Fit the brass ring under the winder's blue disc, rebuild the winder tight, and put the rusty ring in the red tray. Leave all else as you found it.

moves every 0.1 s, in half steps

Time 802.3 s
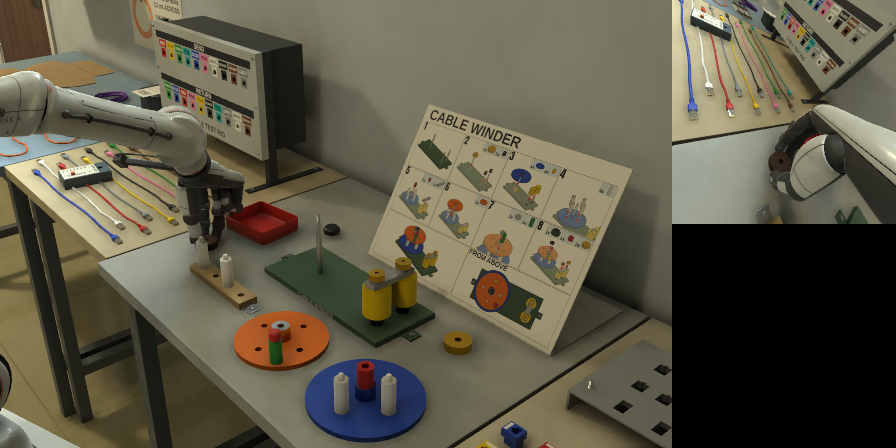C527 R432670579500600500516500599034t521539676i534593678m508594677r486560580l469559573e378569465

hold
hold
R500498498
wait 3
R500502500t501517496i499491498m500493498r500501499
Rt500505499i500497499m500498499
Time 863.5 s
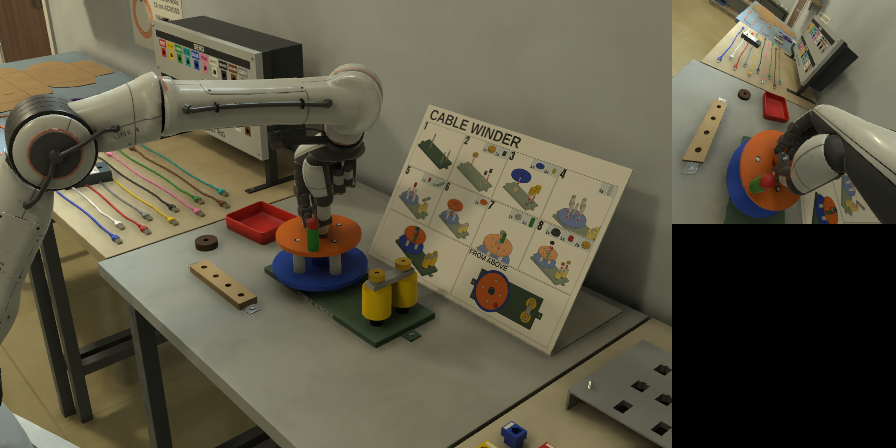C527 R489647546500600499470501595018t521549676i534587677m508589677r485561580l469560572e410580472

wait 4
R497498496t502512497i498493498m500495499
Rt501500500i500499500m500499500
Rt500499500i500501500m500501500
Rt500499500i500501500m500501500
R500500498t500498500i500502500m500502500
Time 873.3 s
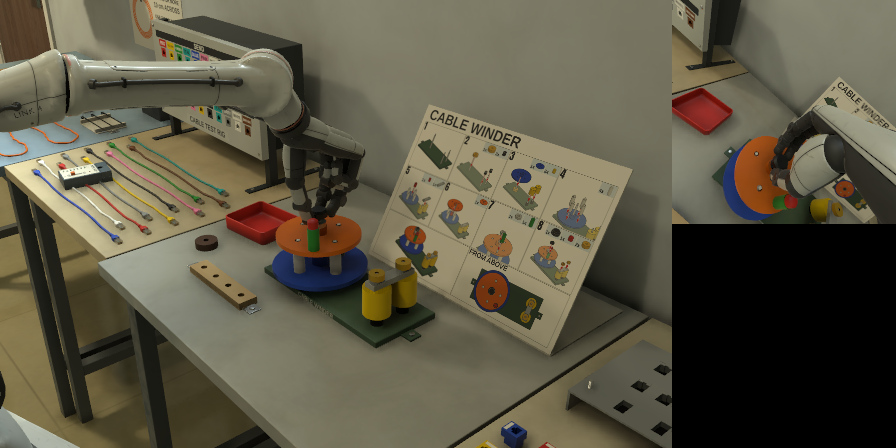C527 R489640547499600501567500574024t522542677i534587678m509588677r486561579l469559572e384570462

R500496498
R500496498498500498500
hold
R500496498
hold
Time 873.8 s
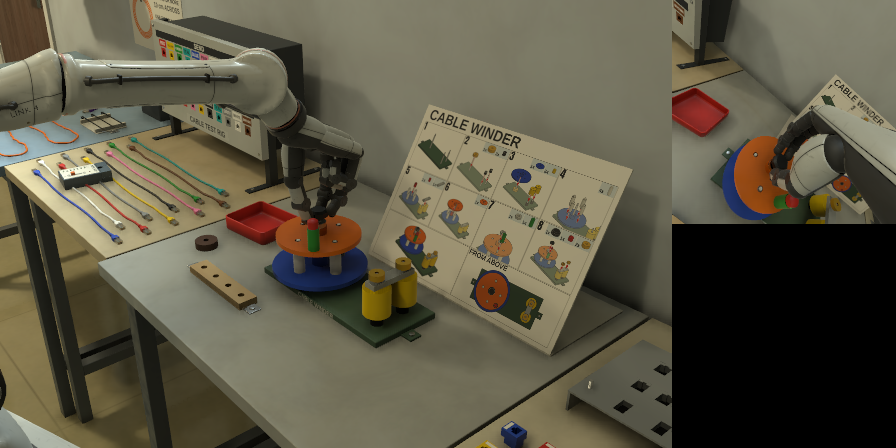C527 R489640547500600500569500573024t522542677i534587678m509588677r486561579l469559572e383569462

R500496498500492500500
R500498498500476500500
R500498498500460500500
R500496498500448500500t500516495
R500498498502440500500
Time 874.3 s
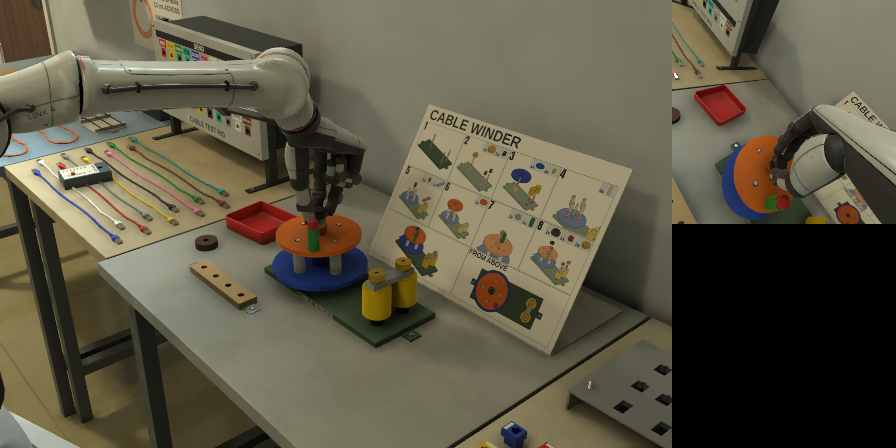C527 R489640547501600499541500591024t523542677i534588678m509588677r486561579l469559572e388570463

R498496498502432502500
R498496498500426502500
R500496498500424502500
R500496498500420502500
R500496498500428502500
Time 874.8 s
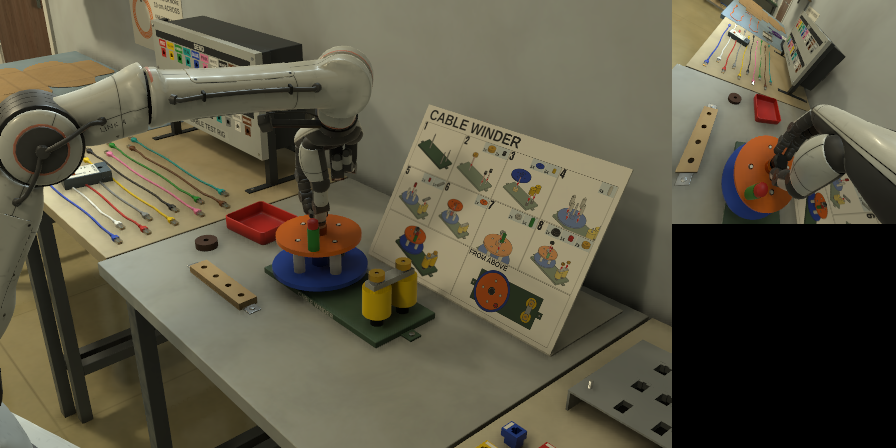C527 R489640547501600500472500596024t523542676i534588678m509588677r486561579l469559572e407578470

R498496498500444502500
R498496498500466502500t499516496
R498496500498486502500
hold
hold
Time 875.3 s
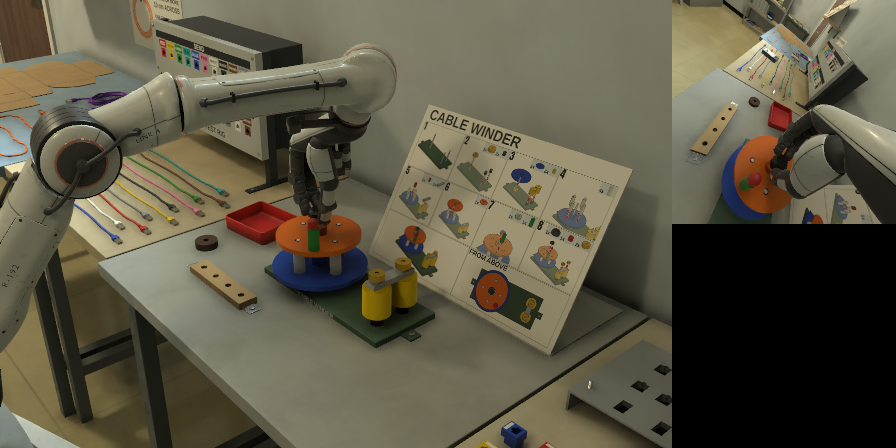C527 R489640547501600500452500588025t522542676i534587678m509588677r486561579l469559572e416585475

hold
hold
R498500498
R498502498
R500504498
R500506498
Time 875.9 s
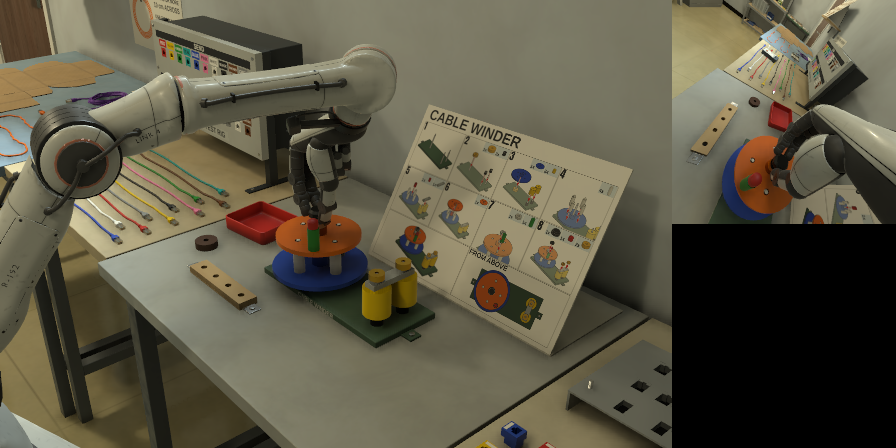C527 R489641547500600500452500588024t521542676i534587678m509588677r486561579l469559572e416585475

R500508498
R498498498
hold
hold
hold
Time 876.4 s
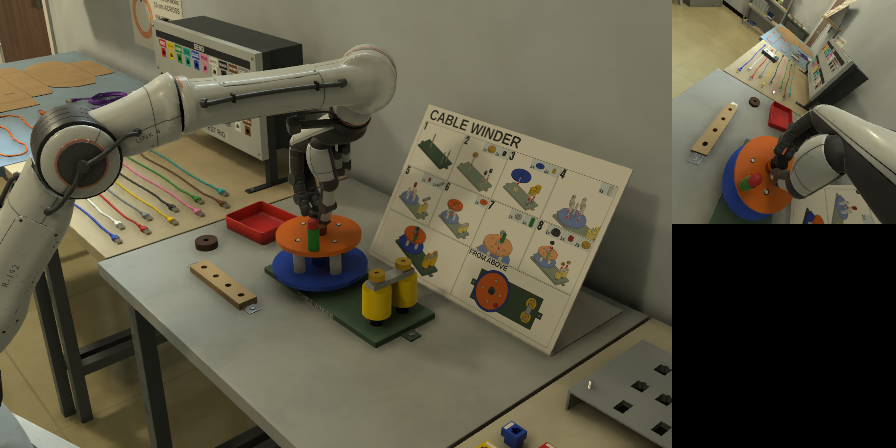C527 R489640547500600500452500588024t521542676i534587678m509588677r486561579l469559572e416585475

hold
hold
R500500498500518500500
R500500498500540500500
R500500498500560500500
R500500498500574500500
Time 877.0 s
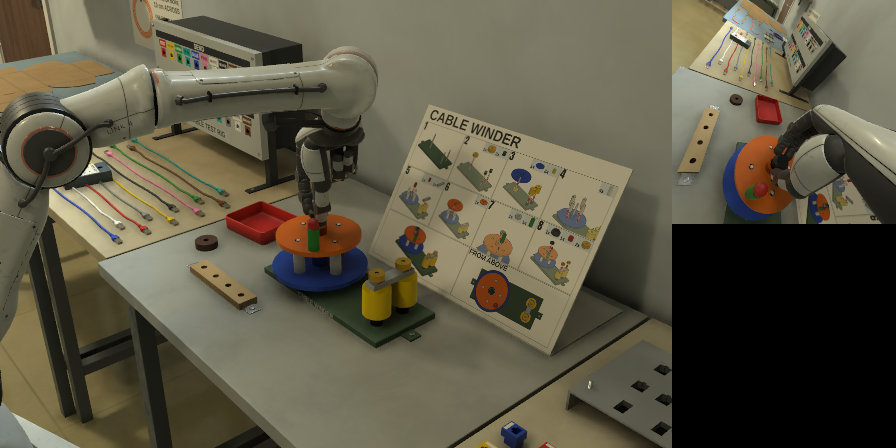C527 R489640547499600499484501599024t521542676i534587678m509588677r486561579l469559572e409579471

R498502498502578498500
R500502498501578496500
R500502498499572496500
R500502498500564498500
R500502498500560498500
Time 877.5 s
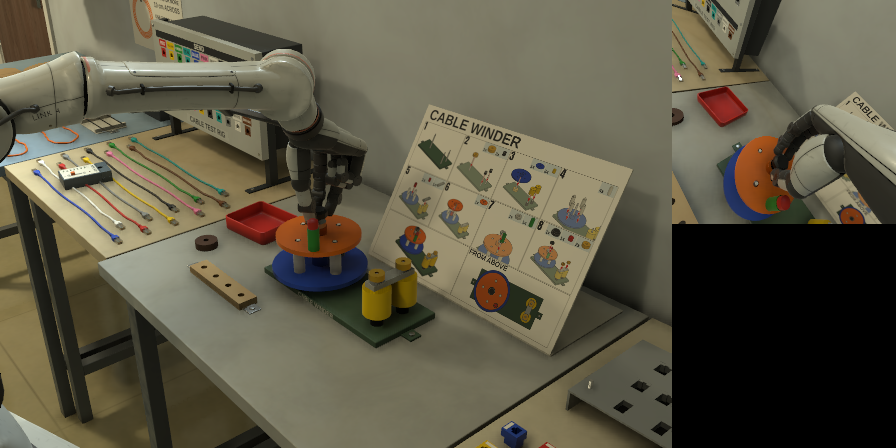C527 R489640547498600500549500587024t521542676i534587678m509588677r486561579l469559572e389571464

R500502498499552496500
R500500498499540496500
R500496498498520498500
R500494498
hold
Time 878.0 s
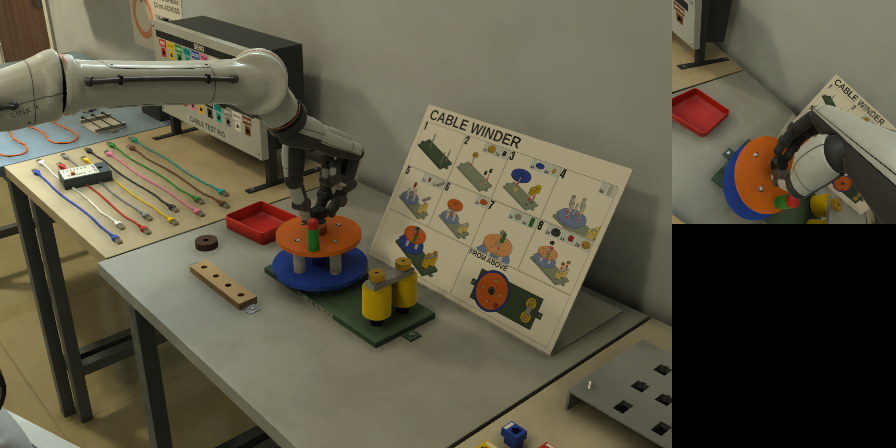C527 R489640547500600500569500573024t521542676i534587678m509588677r486561579l469559572e384569462

hold
R502496498500482498500
R502498498500462498500
R500498498500448500500
R500496498500440500500
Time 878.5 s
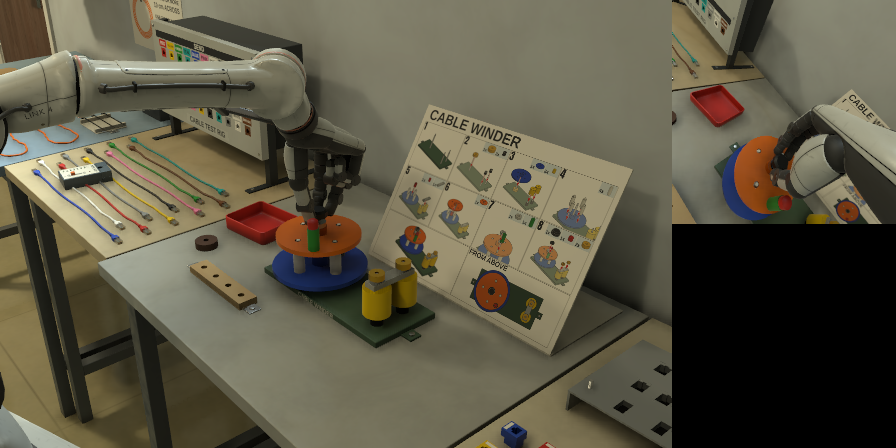C527 R489640547501600499544500590024t522542677i534587678m509588677r486561579l469559572e387570463

R500496498502434502500
R500496498502428502500
R500496498500424502500
R500496498500422502500
R500496498500426502500
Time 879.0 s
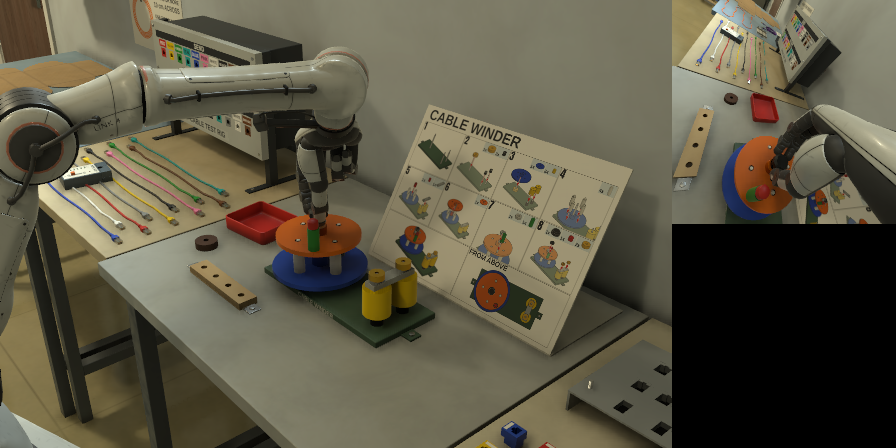C527 R489640547501600500476500597024t522542677i534587678m509588677r486561579l469559572e405577470

R500496498500438502500
R500496498500458502500
R500496500500480502500
R500498500498494502500
hold
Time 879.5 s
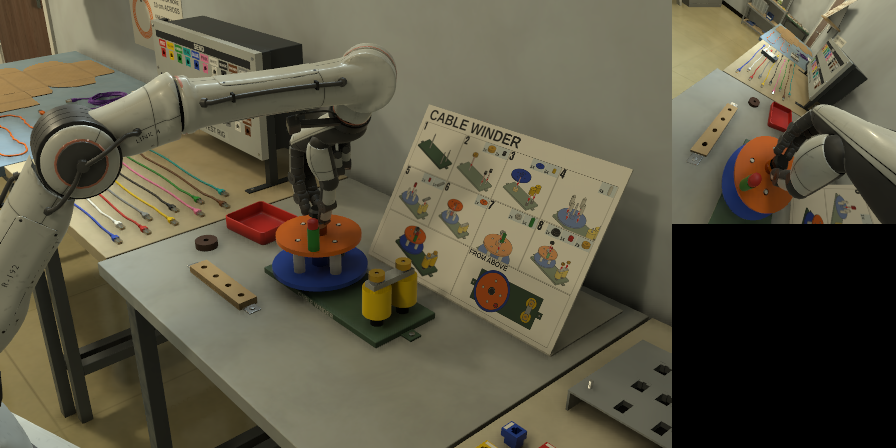C527 R489640547500600500452500588024t521542676i534587678m509588677r486561579l469559572e416585475

hold
hold
R500500498
R500502498
R500504498
R500504498
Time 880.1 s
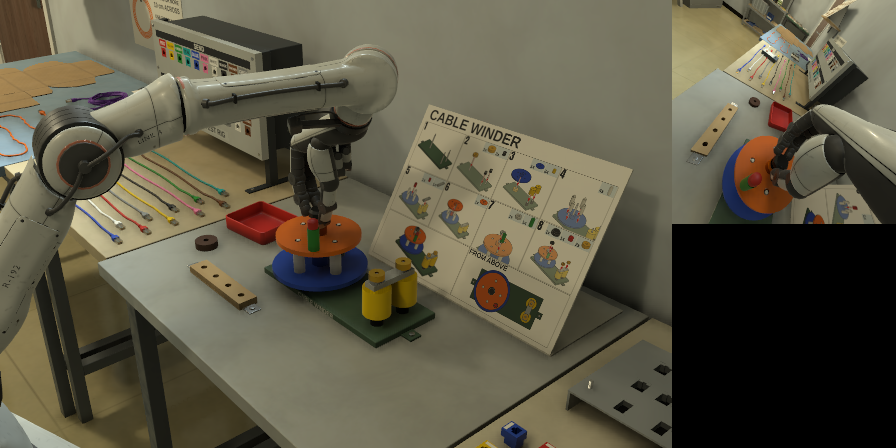C527 R489641547500600500452500588024t521542676i534587678m509588677r486561579l469559572e417585475

R500506498
R500508498
R498498498
hold
hold
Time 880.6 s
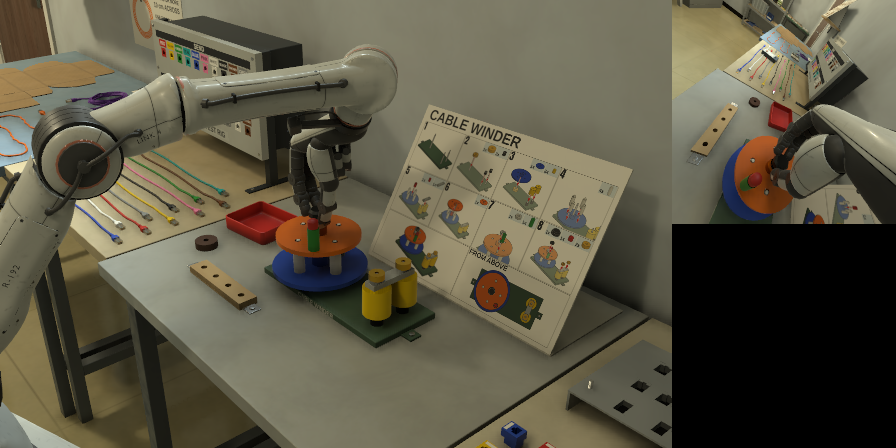C527 R489641547500600500452500588024t521542676i534587678m509588677r486561579l469559572e416585475

hold
hold
hold
R500500498500518500500
R500500498500540500500
R500500498500560500500
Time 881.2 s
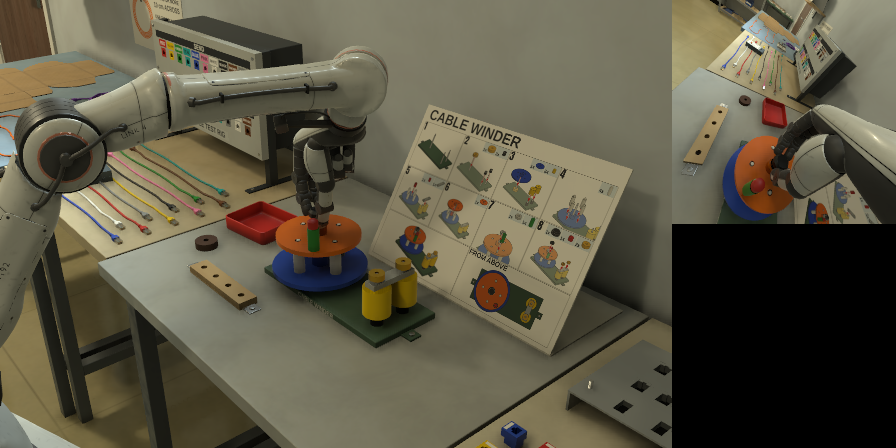C527 R489641547499600499470500596024t521543676i534587678m509588677r486561579l469559572e412582473

R500502498500572498500
R498502498502578498500
R500502498501578496500
R500502498499572496500t502516495i498493498m499493497
R500502498499566496500
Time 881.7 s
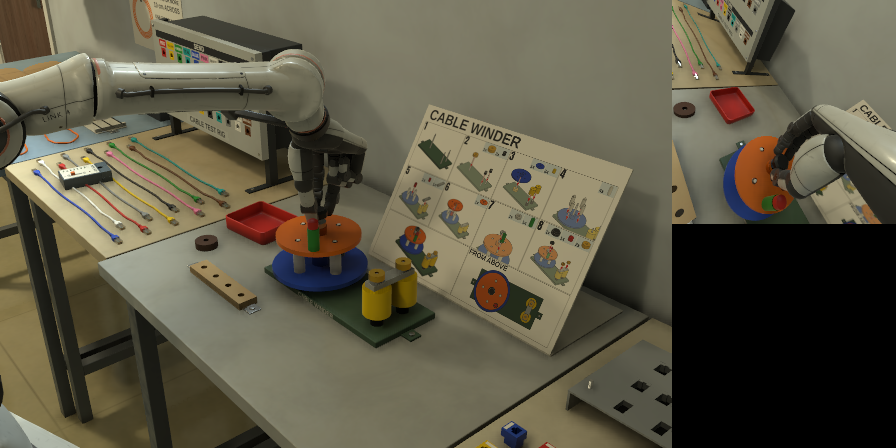C527 R489640547499600500539500592024t521543676i534587678m508588677r486561579l469559572e392572465

R500502498500560498500
R500502498500552498500
R502500498500538498500
R502496498498518498500
R500494498498506498500
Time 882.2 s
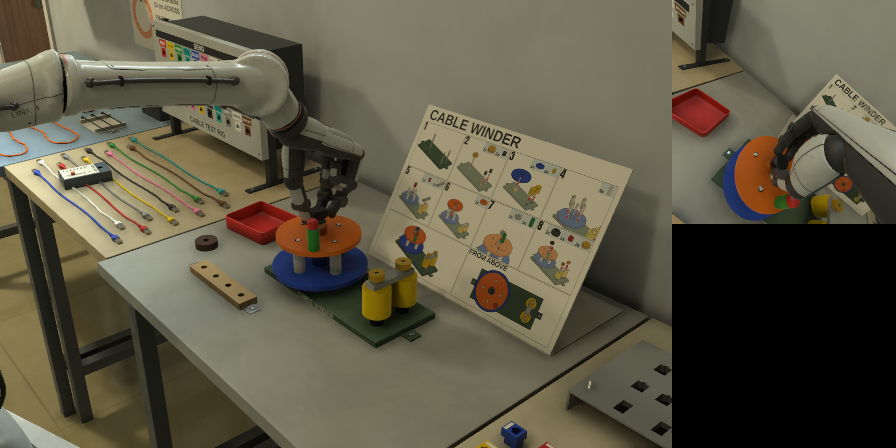C527 R489640547499600501568500573024t522542676i534587678m508587677r486561579l469559572e384570462

hold
hold
R500498498500500500500
hold
hold
Rt500516496m500494498
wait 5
Rt500509498i499496499m500496499
R502496498500498500500t500501500i500499500m500499500
Rt500499500i500501500m500501500r501500500l499500500
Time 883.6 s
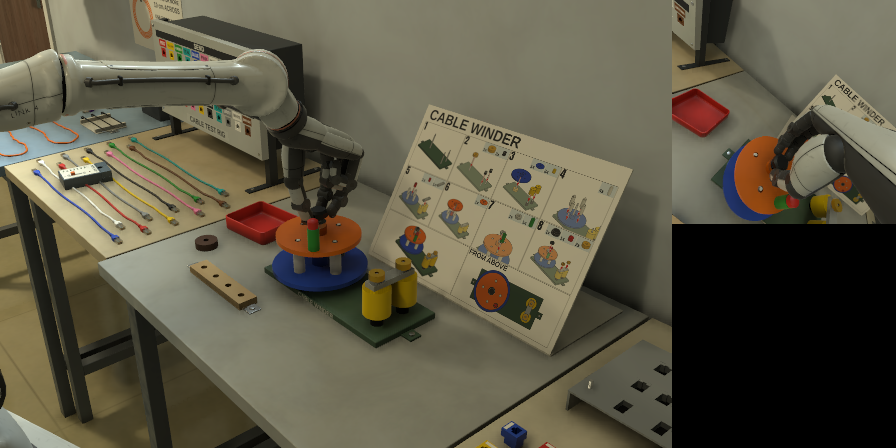C527 R489640547500600501568500573026t522541677i534587678m508588677r486561579l469559572e383569462

R502496498498500500500t500499500i500502500m500502500
R502500498493502505500t500499500i500502500m500503500
R502506502489500510500t500498500i500503500m500503500r499500500l501500500
R512510512486500512500t499494500i499509500m500507500r499498503l502498503
R517510522486500512500t499493499i499510499r499497509l501499504
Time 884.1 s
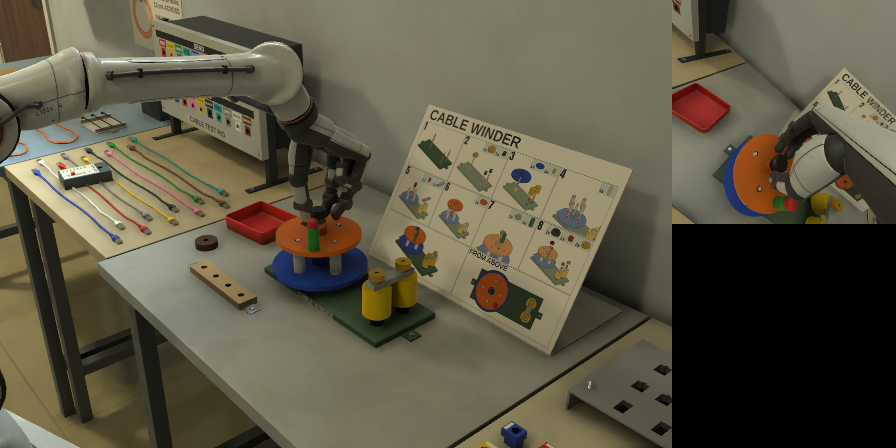C527 R491642548493599492568511572039t522534677i534595678m508594677r486560581l469558573e389571466

R507504533t499496500i500506500m501505501r499499507l501497508
R496500541i500501500r500499504l501499504
R506498542m501502500r500500503l502497505
R525500537t502512499m500501500r500500503l501498504
R541498518t499516498r500501504
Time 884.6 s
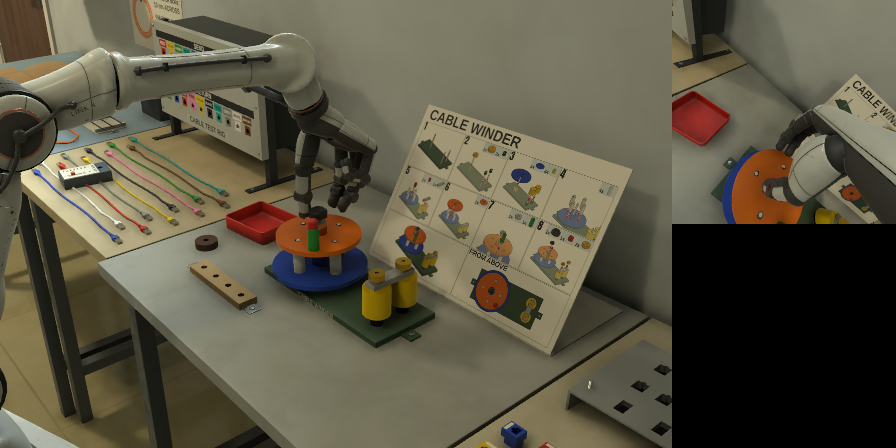C527 R493642558490599490568514572052t528525678i534598678m509598678r486558590l470555582e397575474

R548498495t494518497r500500503l500500503
R540500468t490511498r500500503
R521500452t490503499r500499502l500501502
R493500452t492496501
R473498464t496493501r500499501
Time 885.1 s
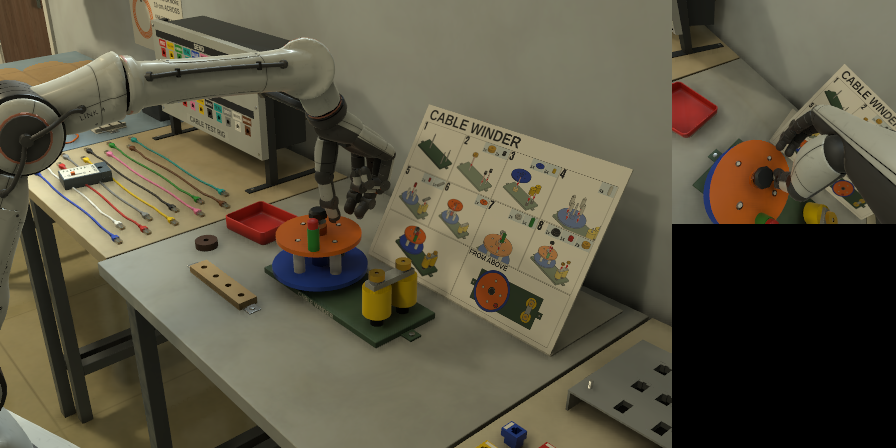C527 R499642550491599490568514572034t517544674i534598678m509598678r486558593l469555585e400576472

R457498484t499492502
R454500503t502490502
R461500526t507491502
R476498544t510496501
R499498547t513503501
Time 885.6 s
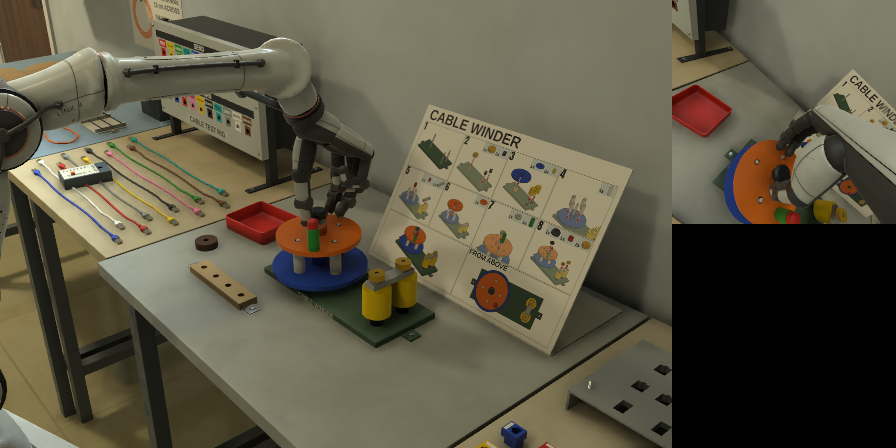C527 R491642552491599490568514572055t514522677i534598678m509598678r486557594l469555585e394573470

R522498541t511511500
R541498520500500500500t505516499
R548498495t498517498
R540498470t494512498
R522500454t491504499
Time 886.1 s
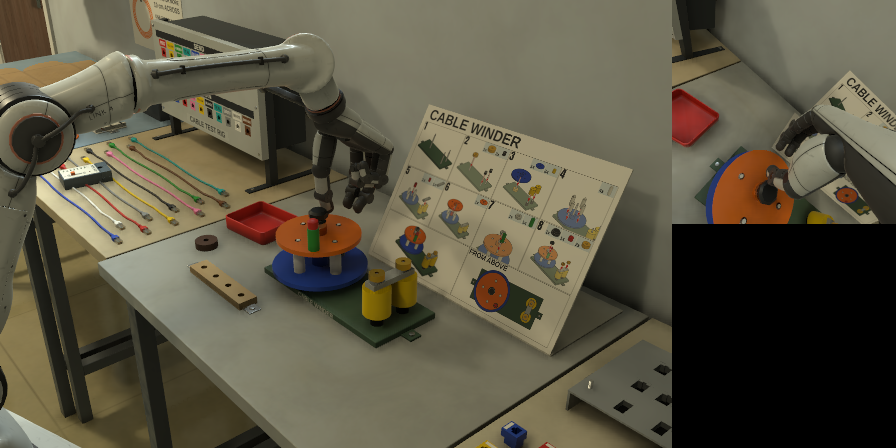C527 R500642555490599489568514572032t530545674i534598678m509598678r486557594l469555585e402577475

R495500452t489496501
R472502460t490490502
R455502480t494485503
R452502503t499484503
R460500528t505487502
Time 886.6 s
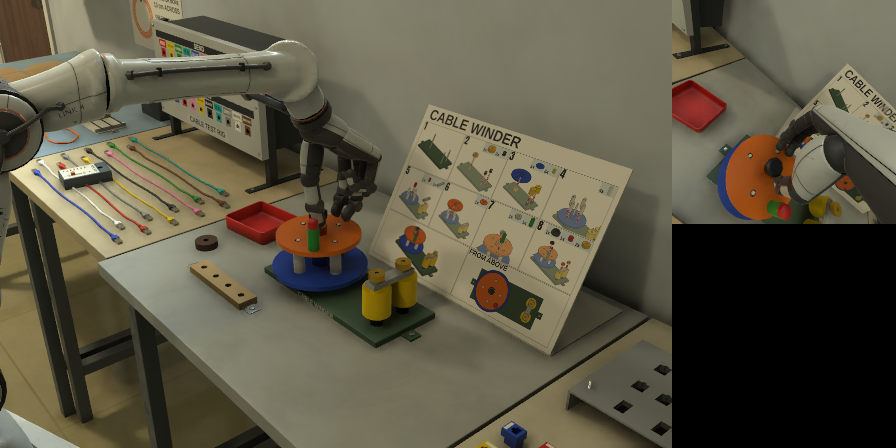C527 R493643549491599490568514572046t512531676i534598678m509598678r486557594l469555585e395573469

R476500544t509493501
R501498546t511501501
R522498539t510509500
R539498519t505515499
R546498495t499519498
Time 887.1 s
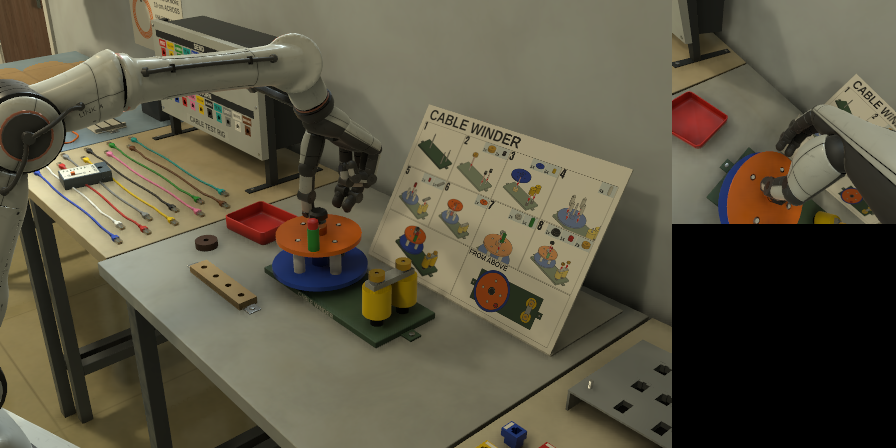C527 R495643558490599490568514572050t533527677i534598678m509598678r486557594l469555585e399576475

R540498470t493516498
R526500454t491508499
R497500452t488498501
R474502457t488490502
R455502480t491484503
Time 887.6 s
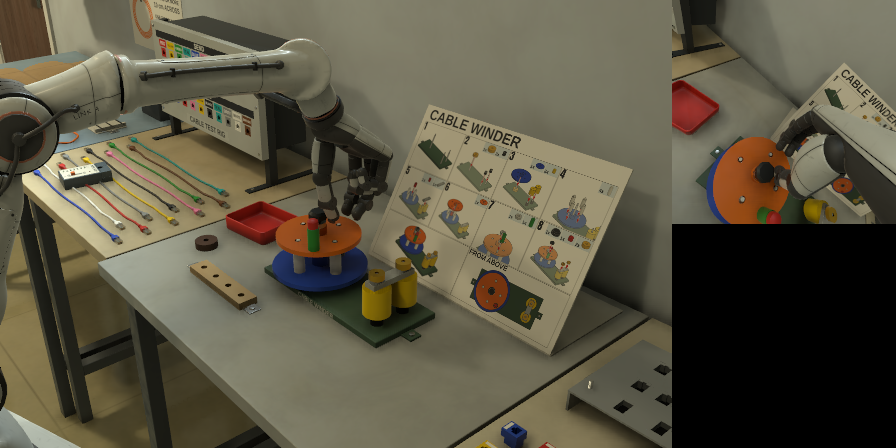C527 R498642548491599490568514572031t517546674i534598678m509598678r486557594l469555585e398575471

R450502503t497483503
R457502526t504486503
R474500542t509493502
R501498546t511500501
R524498543t510508500
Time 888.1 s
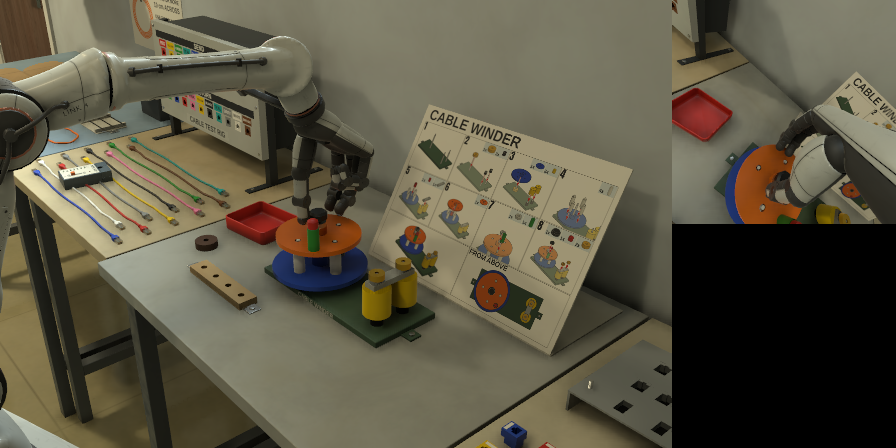C527 R492643556490599490568514572059t522518678i534598678m509598678r486557594l469555585e395574472

R544498522t505514499
R550498497t499518498
R542500468t493515498
R525500448t490508498
R504500443t482505499
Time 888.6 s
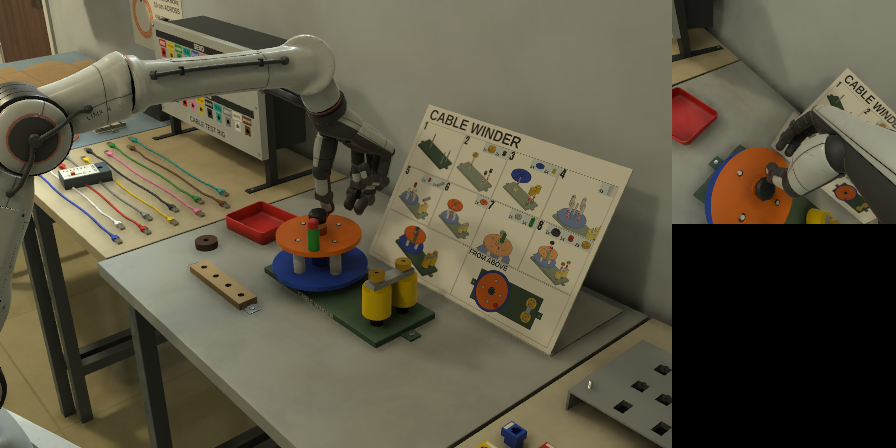C527 R500642553490599490569514571029t531548673i534598678m509598678r486557594l469555585e401577475

R477504449t484492502
R454504474t488485503
R445502498t494483503
R453496499507500493500t500486502
R466490487512500488500t505491502
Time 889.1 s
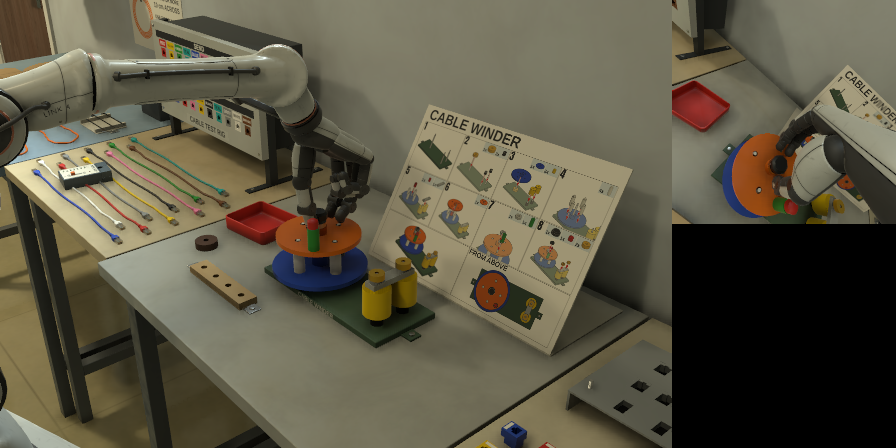C527 R490643548494600493569509572046t514531676i534598678m509598678r486557594l469555585e391572467

R479488483516500486500t506498501
R491490491514500486500t506504500
R497494496509500493500
R500496498504500497500
Rt501502500
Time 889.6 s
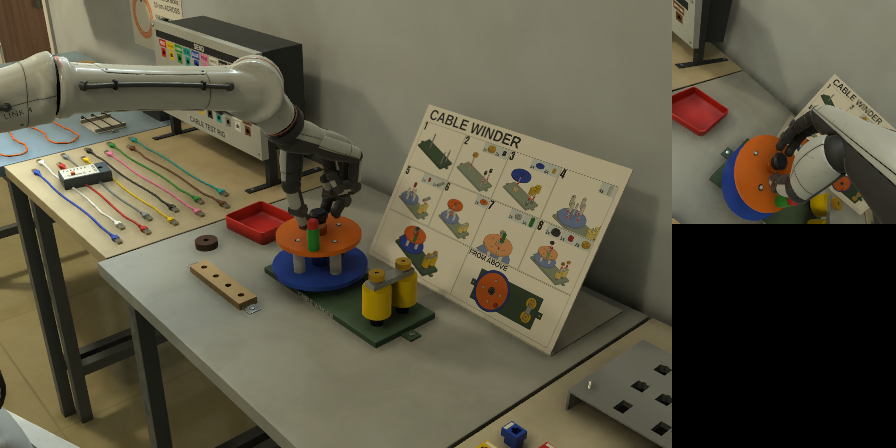C527 R489641546502600502569497573043t521534677i534598678m509598678r486557594l469555585e382569461

hold
Rt501502500i500497500m500497500
Rt500505500i500495500m500495500
R498500500i500495500m500495500
Rt500504500i500495500m500495500
Rt500504500i500495500m500495500
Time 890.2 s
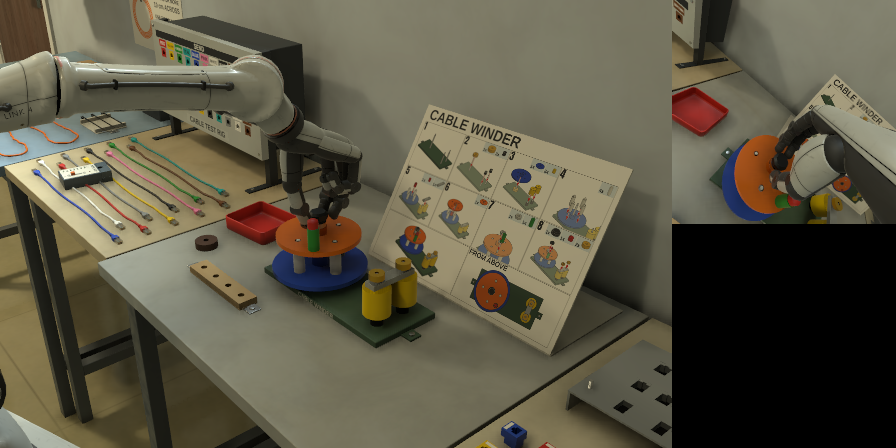C527 R489641547502600502569497573031t521539677i534592678m509592678r486557594l469555585e382569461

R500498498t500504500i500495500m500495500
Rt500504500i500495500m500495500
Rt500505499i499497499m500497499
Rt502519495i498491497m500491496r500500497l501501497
Rt503533488i497484494m499485492r500500496l501501496
R500498498500504500500t504537486i497482494m499482492r500500496
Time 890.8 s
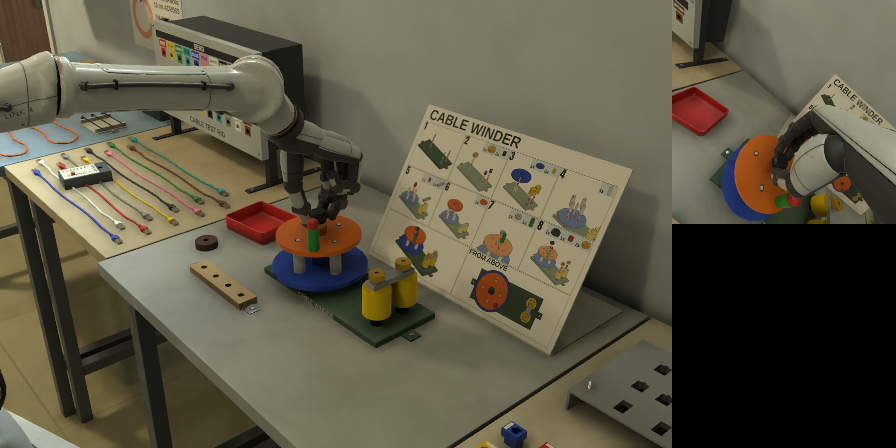C527 R489641547502600502569497572023t522544676i533588678m509588677r486557591l470556582e382569461

R500498498500520500500t503537486i497481494m499481492r500500496l501501496
R500498498500538500500r500500496
R500498498500548500500r500501496l501501497
R500498498498550500500t507536487r500501496l500501497
R499498496498550500500
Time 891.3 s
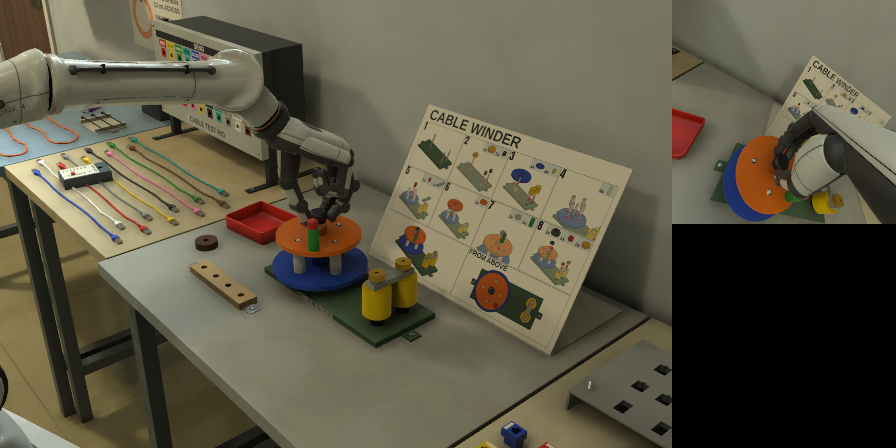C527 R489641547502600502591498542022t516544676i534586678m509589678r486558585l470558577e380569461

R499498496498556500500t511536486i497484494r500501496l500501497
R501498496498566500500
R501498496498572500500t513536486r499501496l500501497
R501498494496580501500
R501496492496580501500t520535487m498480491r499502498l500501498
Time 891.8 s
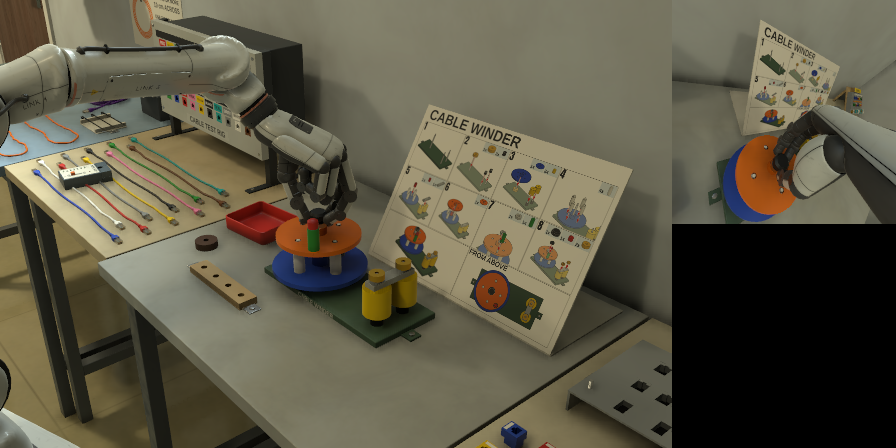C527 R489642547503600501598497478019t510546675i534586677m509587677r486559580l469559573e384570469

R498496500502482500500
Rt522534487i496482494m499485493r500502499
Ri496481493m501488494
Rt517535486i496479492m501491495
hold
hold
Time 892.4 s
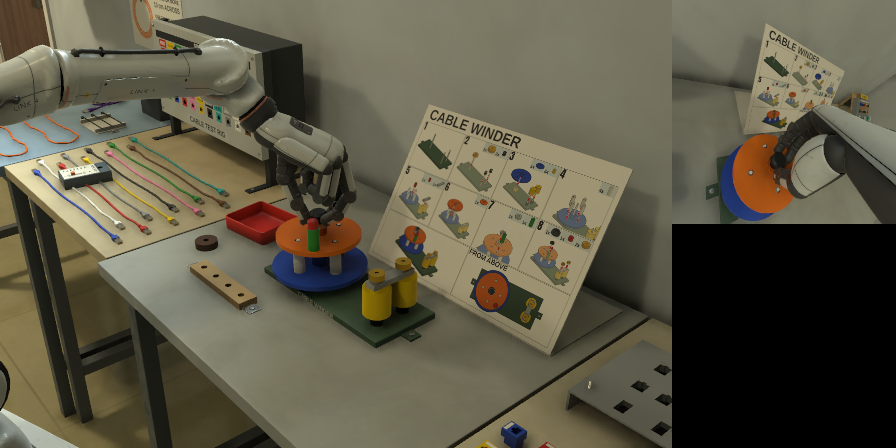C527 R489642546503600502600497494018t517546675i535588678m508582676r486561579l469560572e382570466

R499498510500508500500
R500496512500516500500
R500496512500518500500t508534487i496481494m500489495
R499496510500518500500
R499496510500518502500
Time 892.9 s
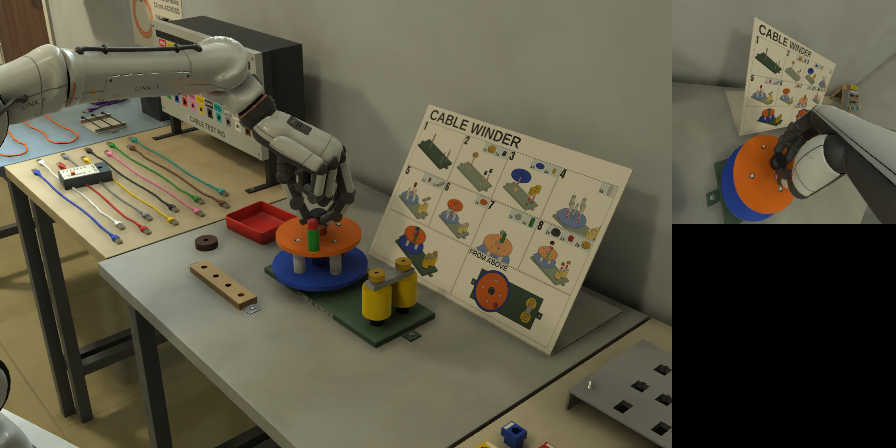C527 R489642546504600501598496481017t513547675i535587678m508583676r486561579l469560572e384571469

R499496510500516502500
R499496508500510500500m500487494
hold
Rt515533488
hold
R500500500500500500500
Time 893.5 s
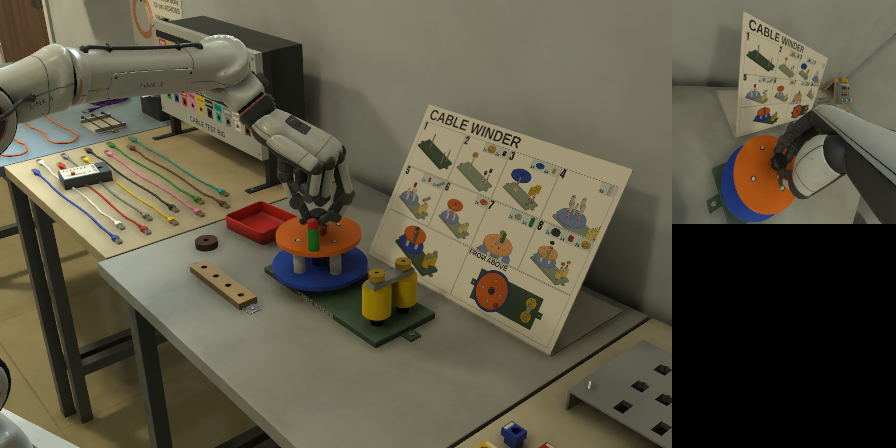C527 R489642546504600500596496473017t511547674i535587678m508583676r486561579l469560572e385571471

Rt516533488m499486493
hold
hold
R500498498500500500500
Rt517533488i496482493m500487494
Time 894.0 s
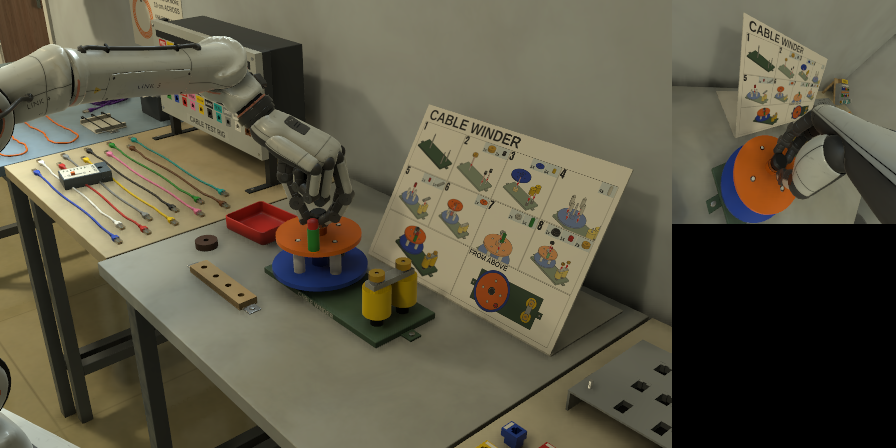C527 R489642546506600501596495474016t512547675i535587678m508583676r486561579l469560572e385571471

hold
hold
R500498498500500500500
hold
Rt517533487
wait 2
R501498504501502504500t509517495i497491497m500494497l499500500
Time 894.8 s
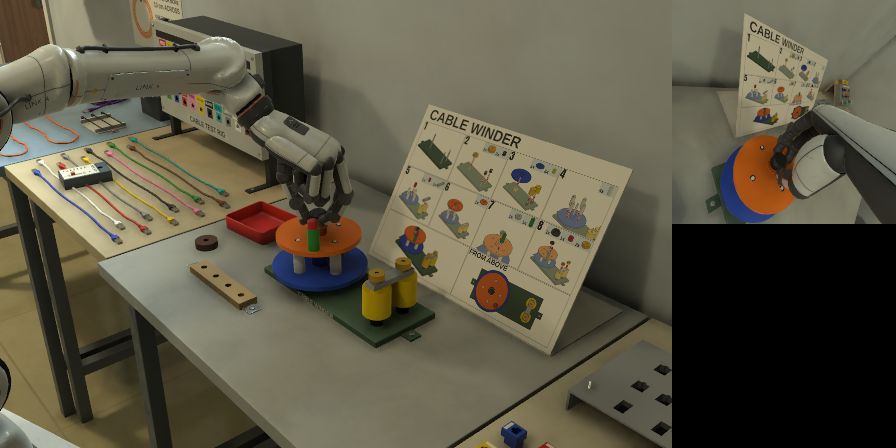C527 R489642546506600501597495475016t513547674i535587678m508582676r486561579l469560572e384571470

R501496508501502506500t500499500i500499500m500499500r501500500
R501496508t500499500i500501500m500501500
Rt501499500i500502500m500501500
Rt502499500i500503500m500502500r499500500l501500500
R499492506t502498500i500503500m500503500
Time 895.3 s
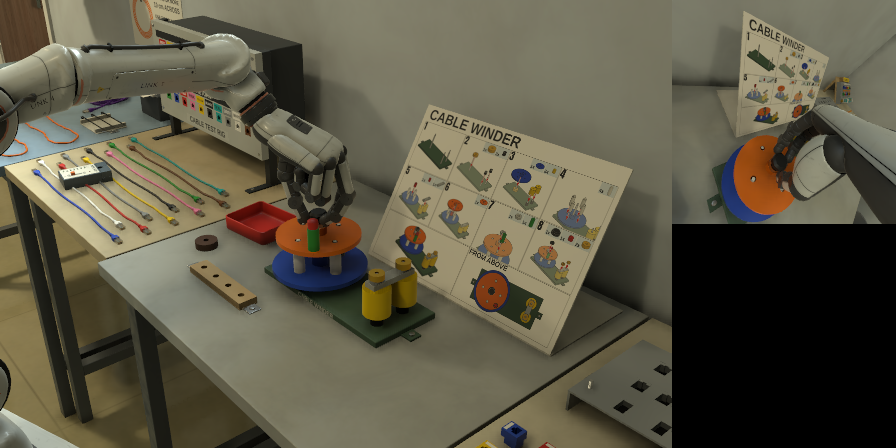C527 R489642546504600501596497474022t511544675i535589678m507584676r487561579l468560572e385571471

R499470506t506492501i500508500m501511501r499500504l501500502
R497444505t509488501i499510500m502517501r500498505l502497505
R487430506t509490501m502515501r500497510l501496509
R477432511500502502500t505496501i499504500m501507501l501498505
R457470524500504502500i499501500m500499500r500500505
